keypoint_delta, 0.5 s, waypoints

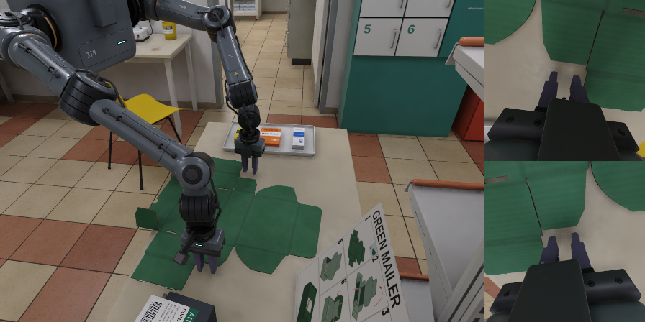R -112 698 531, 1 100 0, 97 0 -23, 24. L 5 698 938, 0 100 0, -95 0 32, 24. Base. Camera 722, -2 58 82, 100 3 0

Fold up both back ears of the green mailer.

R500514510500500500500500500 L496512483504500497496500499 B500500500
